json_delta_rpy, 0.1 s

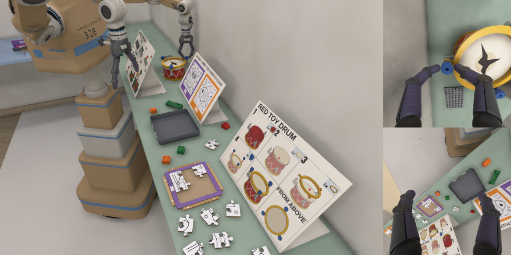R 338 -286 338, 0 0 -100, 21 98 0, 126, tips 0 -74 146, 0 74 147. L 429 447 118, 0 0 -100, -81 -59 0, 27, tips 0 23 146, 0 -21 146. Base. Camera 729 -1078 765, -14 77 -63, 99 16 -2

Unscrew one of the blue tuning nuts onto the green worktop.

{"left": {"position": {"x": -0.1, "y": -0.2, "z": 0.4}, "rotation": {"roll": 0.0, "pitch": 0.0, "yaw": -11.5}, "grip": 0.24, "thumb": {"thumb_x": 0.0, "thumb_y": 1.0, "thumb_z": 0.1}}}
